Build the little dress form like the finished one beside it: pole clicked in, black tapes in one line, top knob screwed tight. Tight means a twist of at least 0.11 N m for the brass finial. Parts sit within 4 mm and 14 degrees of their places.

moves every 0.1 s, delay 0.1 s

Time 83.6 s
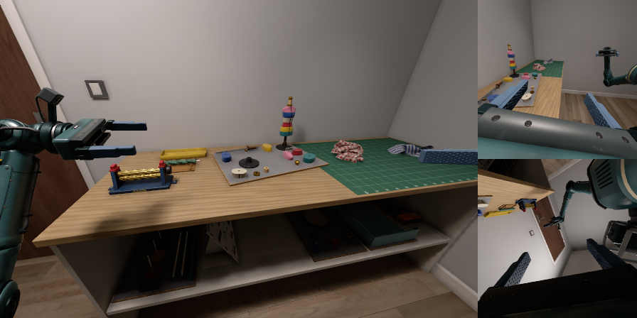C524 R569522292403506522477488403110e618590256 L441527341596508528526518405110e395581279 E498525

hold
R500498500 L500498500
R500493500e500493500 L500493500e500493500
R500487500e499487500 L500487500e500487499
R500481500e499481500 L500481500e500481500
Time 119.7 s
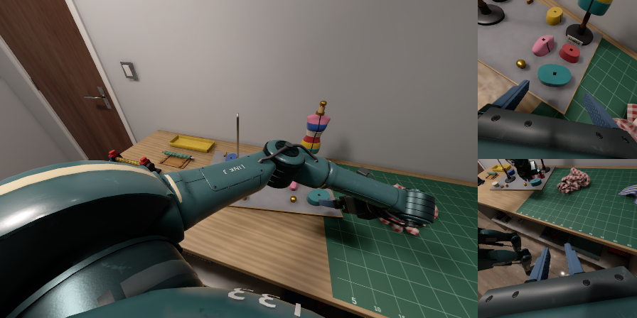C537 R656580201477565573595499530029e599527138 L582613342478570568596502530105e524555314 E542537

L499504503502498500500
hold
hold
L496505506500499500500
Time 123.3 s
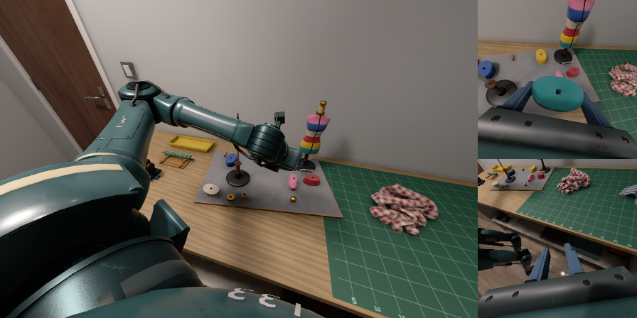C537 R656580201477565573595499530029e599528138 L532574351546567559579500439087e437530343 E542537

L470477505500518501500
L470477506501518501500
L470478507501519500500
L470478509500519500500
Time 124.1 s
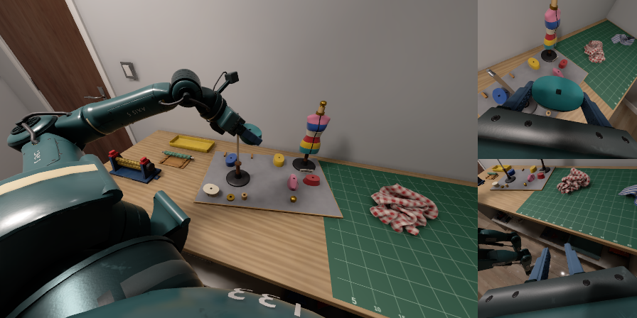C537 R656580201477565573595499530029e599528138 L506555358570567525534500406087e401542320 E542537

L469481513500520500500
L469481513501519501500
L472482511501517501500
L477485509500515500500
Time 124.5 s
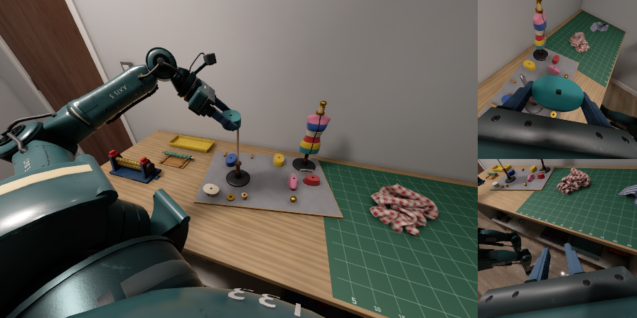C537 R656580201477565573595499530029e599528138 L492547363574567505507500400087e400543318 E542537

L487492506500509500500
hold
hold
hold
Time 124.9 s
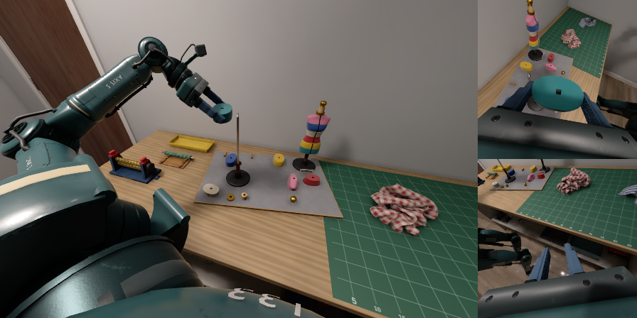C537 R656580201477565573595499530029e599527138 L489544364574567499499500400087e401542319 E542537

hold
hold
hold
L500501500
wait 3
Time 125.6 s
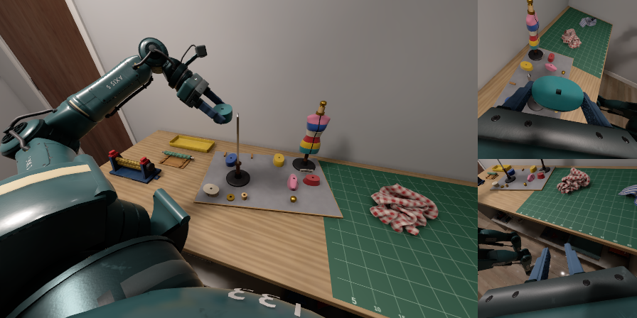C537 R656580201477565573595499530029e599527138 L489545364574567499499500400087e401543319 E542537

L505499508
L510500516
L515501524500499500500
L518502529
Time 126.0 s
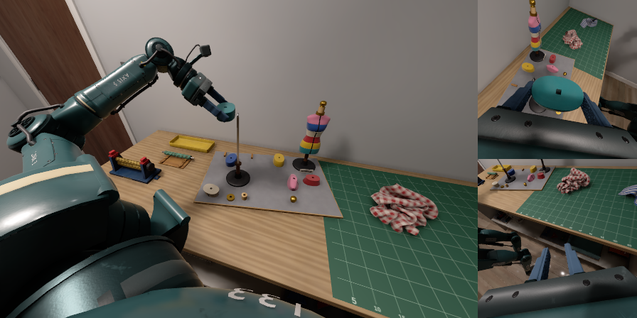C537 R656580201477565573595499530029e599527138 L493545370574567499499500400087e404540323 E542537

L517502526500499499500
L513502520500499499500e512490510
L508502514e508492506
L506501510500498500500e506494504
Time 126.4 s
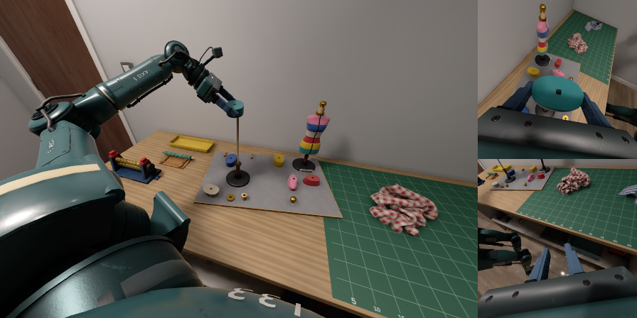C537 R656581201477565573595499530029e599528138 L499547380575566500500500400087e410536328 E542537

L504502507
L503501504
L501503501
L500505500
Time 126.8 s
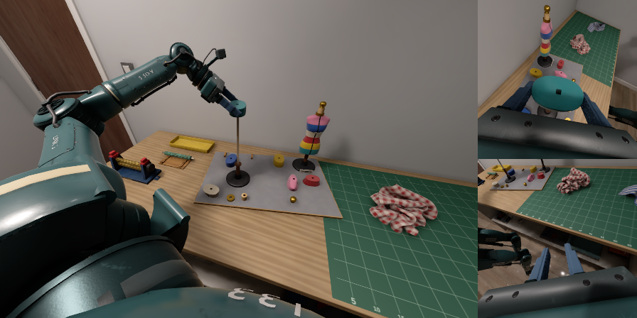C537 R656581201477565573595499530029e599528138 L500547382575566501502500400087e411535329 E542537

L499508500
L500509500
L500509500
L500509499
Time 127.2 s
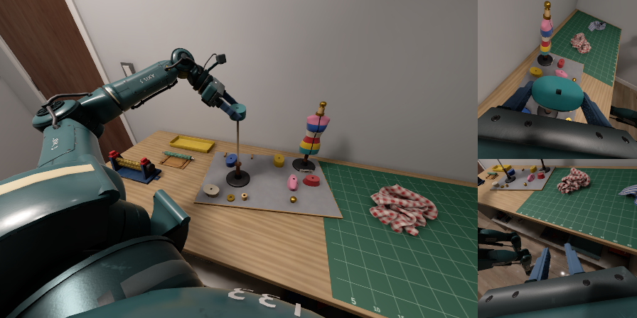C537 R656581201477565573595499530029e599528138 L500551382575566501502500400087e411536329 E542537

L500509499
L500508500
L499506500
hold
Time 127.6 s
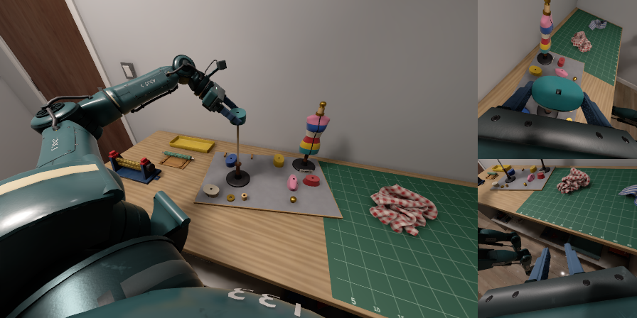C537 R656581201477565573595499530029e599528138 L500554382575566501502500400087e410537328 E542537

hold
hold
L500514500
L500529501
L499541501
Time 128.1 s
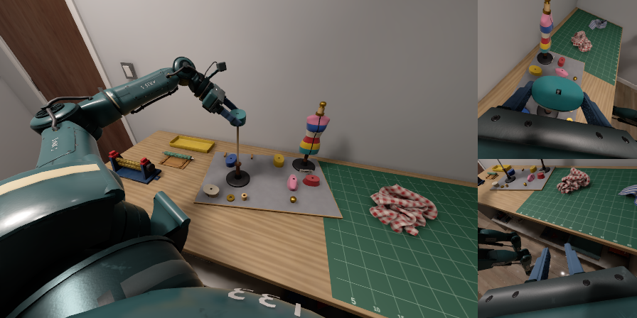C537 R656581201477565573595499530029e599528138 L500559382575566501502500400087e409538328 E542537

L499547500
L499551500
L499552500
L499551500
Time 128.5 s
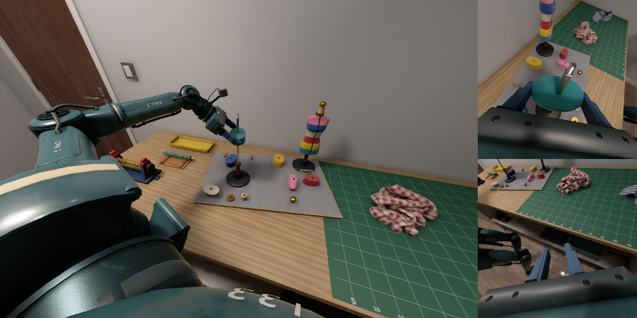C537 R656581201477565573595499530029e599528138 L500579382575566501502499400087e408540327 E542537

L499548500
L499540501501500500500
L499530501
L499520500
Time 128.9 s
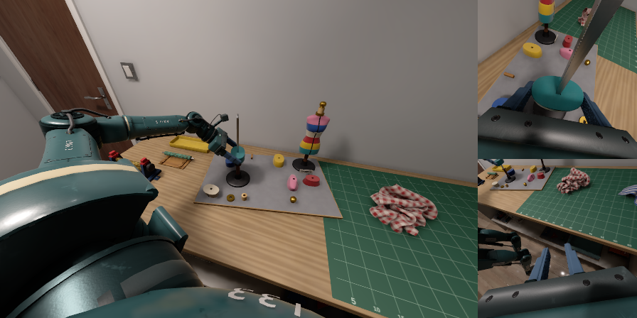C537 R656581201477565573595499530029e599528138 L500598382575566501502500400087e410542329 E542537

L499512500
L499506501
hold
hold
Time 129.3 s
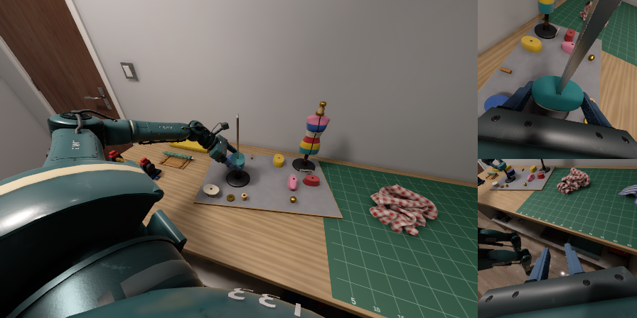C537 R656581201477565573595499530029e599528138 L500603382575566501502500400087e411542329 E542537

hold
L499500500500500500513
hold
hold
hold
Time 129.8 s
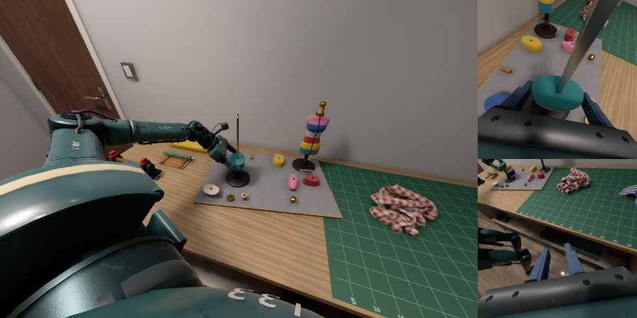C537 R656581201477565573595499530029e599528138 L500603382575566501502500400096e411542329 E542537

hold
hold
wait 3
L500499500
hold
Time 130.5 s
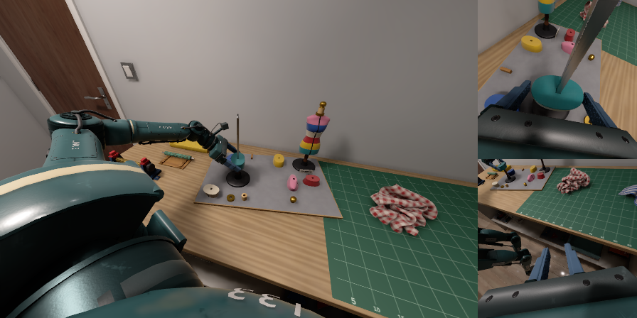C537 R656581201477565573595499530029e599528138 L500603382575566501502500400100e411542329 E542537

hold
hold
L489490500
L478479499500500500475
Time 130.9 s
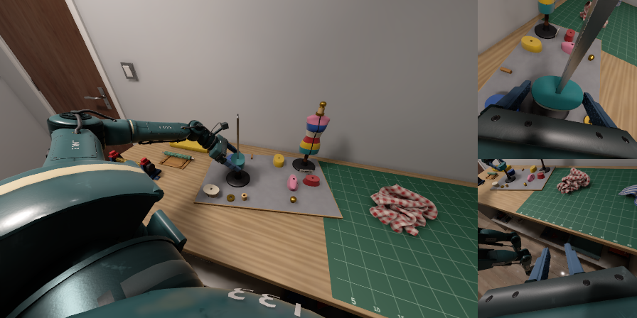C537 R656581201477565573595499530029e599528138 L498601382575566501502500400100e410542328 E542537

L475471493500497500500
L480467486500494500500
L494467475500489500500
L508470466500484500500
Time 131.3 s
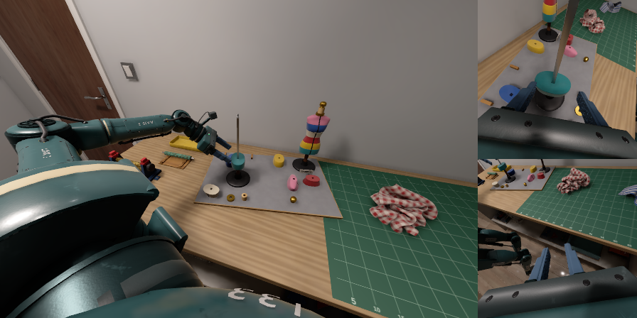C537 R656581201477565573595499530029e599528138 L491587376575566509511501401075e399542317 E542537

L518475465500482499500
L523480469499481499500
L530489479499481499500
L535497489499482499500
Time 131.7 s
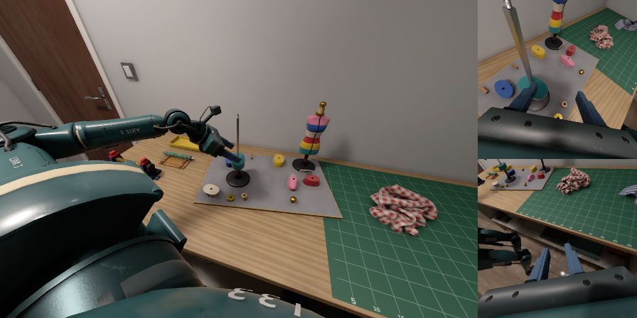C537 R656581201477565573595499530029e599528138 L498579364570566527535501406075e395541311 E542537

L541506500499482499500
L545513508499481500500
L546518515500481499500
L544521520500480499500e556503544
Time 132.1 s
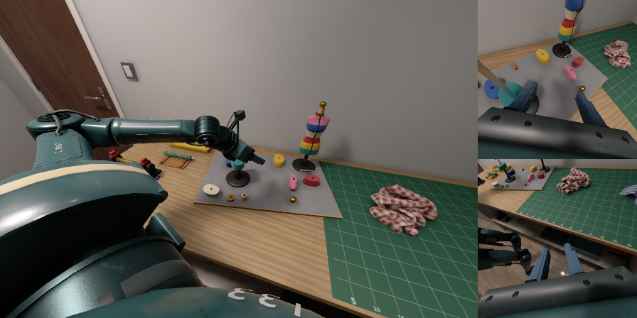C537 R656581201477565573595499530029e599528138 L519584366559566547562501421075e413541331 E542537

L539523524500480499500e558504536
L535524529500480500500
L531529533500481500500
L527530536500481500500
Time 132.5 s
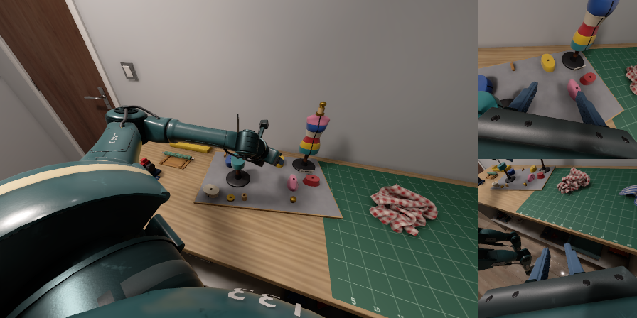C537 R656581201477565573595499530029e599528138 L535595378544566562582500442075e438545344 E542537

L524531537500480500500
L522531538500481500500e551516506
L521531538501481500500e552514502
L519530537501482500500
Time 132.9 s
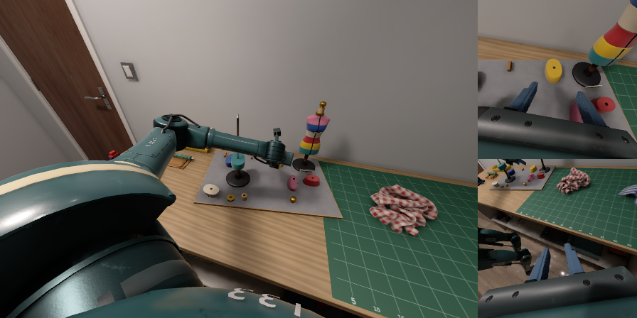C537 R656581201477565573595499530029e599528138 L544606391528565570593500464075e454550347 E542537

L516526531500485500500
L512519525500488500500
L505511514500493500500
hold
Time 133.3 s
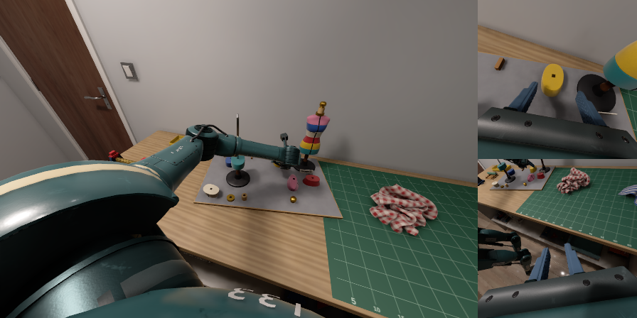C537 R656581201477565573595499530029e599528138 L551616403512565575599500484075e476557344 E542537

hold
hold
hold
hold
L499500502
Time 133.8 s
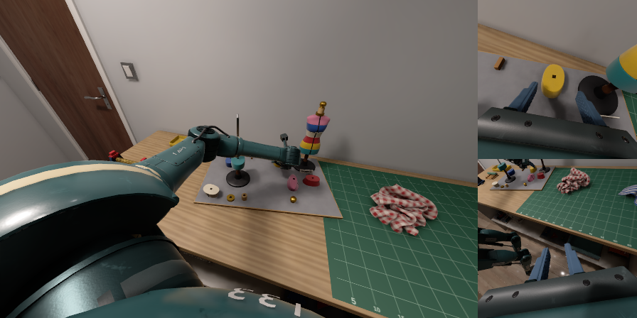C537 R656581201477565573595499530029e599528138 L551616403512565575599500484075e475557344 E542537

hold
hold
hold
L497506508500498500500
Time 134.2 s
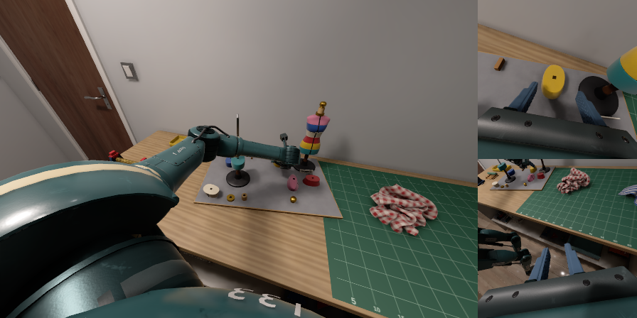C537 R656581201477565573595499530029e599528138 L551616404512565575599500484075e475557344 E542537

L496511516499496500500
L497514519
L500514518500499500500
L501514517
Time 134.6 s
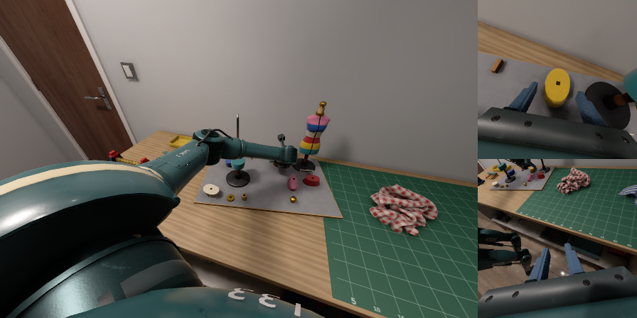C537 R656581201477565573595499530029e599528138 L549621410509566575599500488075e478559343 E542537

L503513515
L502508510
hold
hold
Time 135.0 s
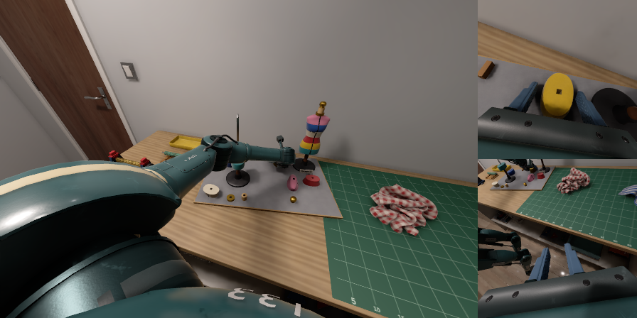C537 R656581201477565573595499530029e599528138 L550626416509566575599500488075e484563341 E542537

L499500500500500500478
hold
hold
hold
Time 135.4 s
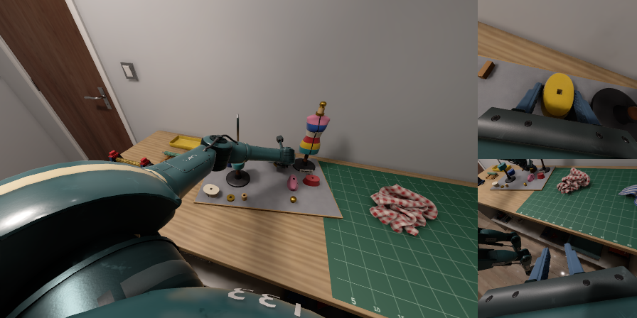C537 R656581201477565573595499530029e599528138 L550626416509566575599500488057e484563341 E542537

hold
hold
L500500500500500500495
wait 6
L501500500
hold
hold
hold
